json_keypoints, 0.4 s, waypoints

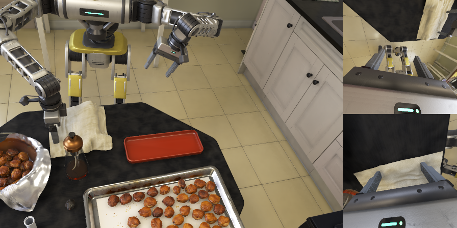R 548 -110 13, 0 0 -100, -99 -15 0, 104. L 410 251 206, 0 -38 -93, 0 -93 38, 79. Camera 1271 108 893, -67 18 -72, 10 98 16
{"right": {"points": [547.5, -110.6, 133.1, 608.9, -100.7, 13.2, 486.4, -119.8, 13.0]}, "left": {"points": [409.7, 296.6, 317.0, 409.5, 205.5, 224.5, 409.8, 297.3, 187.2]}}

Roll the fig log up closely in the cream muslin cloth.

{"right": {"points": [540.8, -125.6, 129.6, 602.8, -115.6, 10.0, 480.3, -135.1, 9.3]}, "left": {"points": [410.1, 296.3, 317.1, 409.8, 205.3, 224.5, 410.1, 297.0, 187.3]}}
